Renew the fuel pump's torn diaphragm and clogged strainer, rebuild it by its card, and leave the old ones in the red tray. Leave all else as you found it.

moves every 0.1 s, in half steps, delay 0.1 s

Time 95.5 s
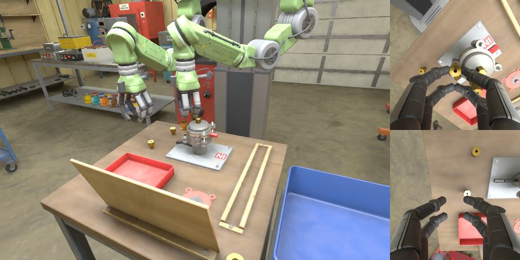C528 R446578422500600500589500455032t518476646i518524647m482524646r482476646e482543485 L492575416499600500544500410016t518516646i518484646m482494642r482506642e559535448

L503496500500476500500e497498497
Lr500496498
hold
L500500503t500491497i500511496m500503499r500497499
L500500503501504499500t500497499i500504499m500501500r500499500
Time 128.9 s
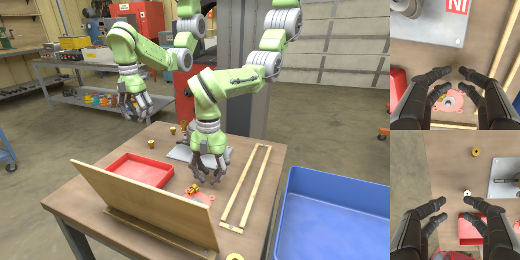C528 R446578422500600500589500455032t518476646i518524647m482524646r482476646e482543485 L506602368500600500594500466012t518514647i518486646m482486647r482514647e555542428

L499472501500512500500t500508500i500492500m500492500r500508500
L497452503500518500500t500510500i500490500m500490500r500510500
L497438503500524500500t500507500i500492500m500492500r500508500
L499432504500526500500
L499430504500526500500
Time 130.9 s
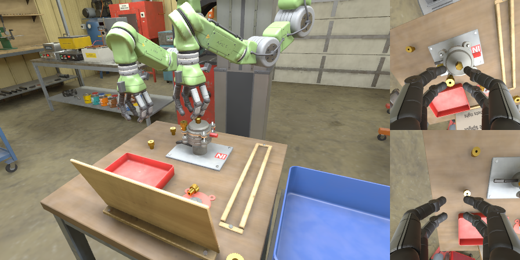C528 R446578422500600500589500455032t518476646i518524647m482524646r482476646e482543485 L495569408500600499569500428032t518524647i518476647m482476647r482524647e557532444

L494500541
L496500521
hold
hold
hold
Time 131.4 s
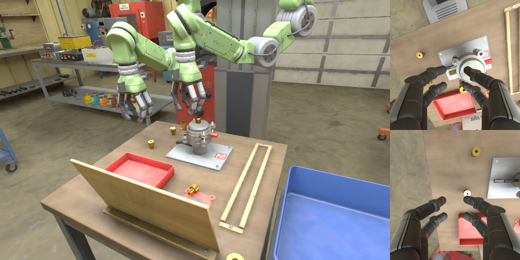C528 R446578422500600500589500455032t518476646i518524647m482524646r482476646e482543485 L493569415500600500569500428032t518524647i518476647m482476647r482524647e558533447

L503486497499500501500t500503500i500498500m500498500r500502500
L502474489496500504500e504486498
L504476463488496513500t500502500e514496500
L505484436480494522500e523518499
L506498415470492529500
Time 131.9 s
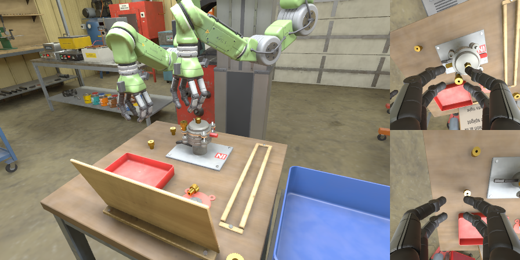C528 R446578422500600500589500455032t518476646i518524647m482524646r482476646e482543485 L493565409493600493570500429036t518526647i518474647m482474647r482526647e559532447

L506510399464492535500
L508516392462490538500
L506520391460490537500
L506524394459490535500
L506532396459490535500
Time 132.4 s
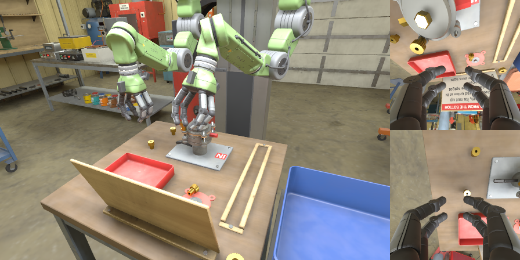C528 R446578422500600500589500455032t518476646i518524647m482524646r482476646e482543485 L494569377464583457576500436036t518526647i518474647m482474647r482526647e571547450

L507552408463492531500
L506572423468492525500
L504586449477494516500
L503588473485498510500
L504568490
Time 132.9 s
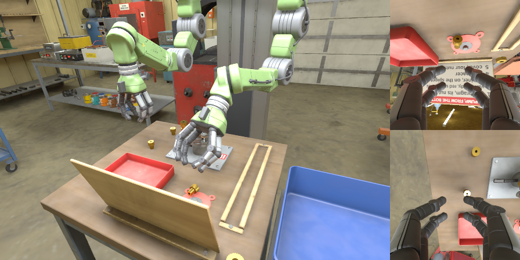C528 R446578422500600500589500455032t518476646i518524647m482524646r482476646e482543485 L494585359453562438580500440036t518526647i518474647m482474647r482526647e576553454

L503542500
L502522504
hold
hold
L500498500
L500500500
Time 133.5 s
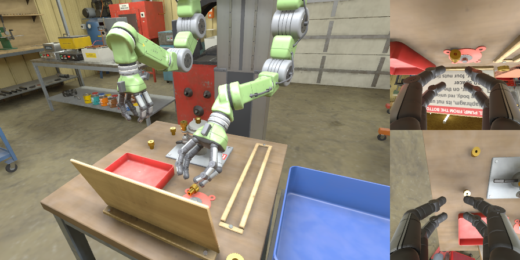C528 R446578422500600500589500455032t518476646i518524647m482524646r482476646e482543485 L495594358452560436580500440036t518526647i518474647m482474647r482526647e577554455

L501508501499500501500
L502518504
L502522504
L501524501
L501522501
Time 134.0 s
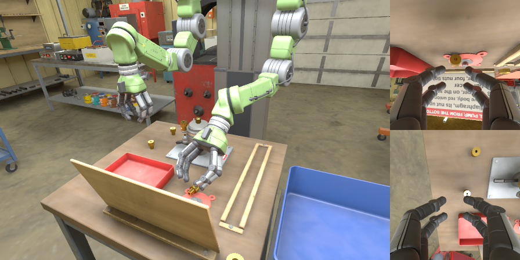C528 R446578422500600500589500455032t518476646i518524647m482524646r482476646e482543485 L495597358452560436580500440036t518526647i518474647m482474647r482526647e577554455

L501518501
L501512501
L501502501
hold
hold
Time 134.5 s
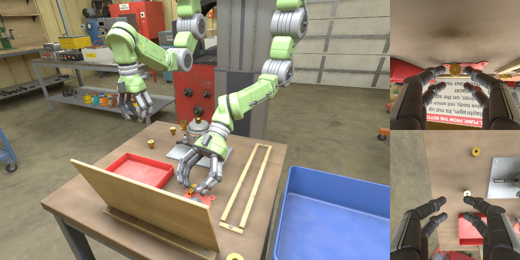C528 R446578422500600500589500455032t518476646i518524647m482524646r482476646e482543485 L495601358452560436580500440036t518526647i518474647m482474647r482526647e577554455

Lt500496500i500503500m500503500r500497500
Lt500491500i500508500m500509500r500491500
Lt500496500i500503500m500503500r500497500
Lt500495498i500507498m500508498r500492498
Lt500497500i500502500m500503500r500497500
Lt500495500i500504500m500505500r500495500
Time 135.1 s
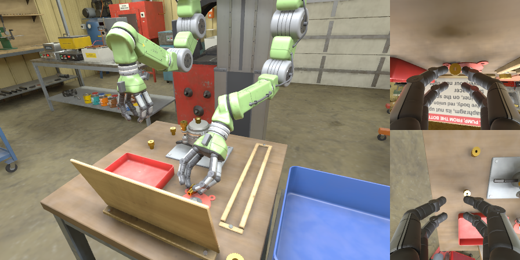C528 R446578422500600500589500455032t518476646i518524647m482524646r482476646e482543485 L495601358452560436580500440022t518519646i518481646m482481646r482519646e577554455

Li500503501m500503501r500497501
L501496501t501500500i500504500m500503500r500497500
L501486501t500497499i500504499m500504499r500496499
L501476501501498499500t500493497i500509496m500509496r500491496
L503470503510496493500t500488495i500514494m500513494r500487494
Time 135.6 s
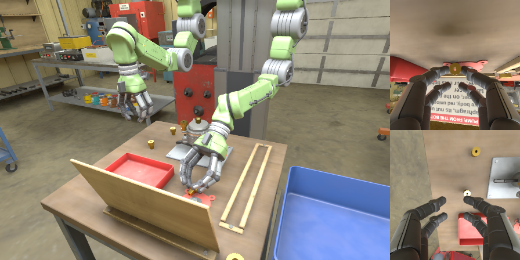C528 R446578422500600500589500455032t518476646i518524647m482524646r482476646e482543485 L495600358452560436580500440019t519517647i518482647m482485647r482515647e577554455

L504470507521494484500
L507476510540488472500t500489496i500514495m500507497r500493497
L515488514558482461500m500505498r500495498
L518494516571478457500
L520500516578478455500
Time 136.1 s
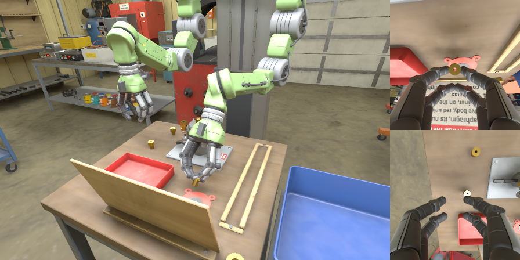C528 R447578422500600500589500455032t518476646i518524647m482524646r482476646e482543485 L498595361475587458586500449016t519515646i518483646m482494643r482506643e563548440

L522500518583476457500
L523502522582476462500
L523504522574480468500
L522510518563484477500
L516518512541488486500
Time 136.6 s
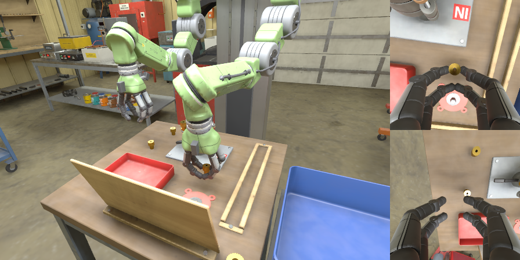C528 R446578422500600500589500455032t518476646i518524647m482524646r482476646e482543485 L504597367507598521594500466016t519515646i518483646m482494643r482506643e547531416

L512524508520494494500
L506524505
L502518504
L502510504
hold
